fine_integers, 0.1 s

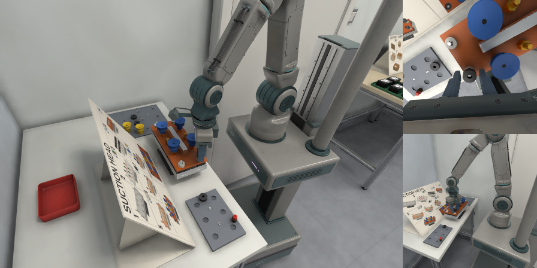R 379 100 110, 0 0 -100, -27 -96 0, 35. Base. Camera 586 591 621, -30 -72 -63, -94 33 7
37853,9999,11032,-31101,4309,-64,3547,0,0,0

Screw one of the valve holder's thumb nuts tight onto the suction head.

37843,10004,11040,-31206,-3938,39,3547,-2,8,5
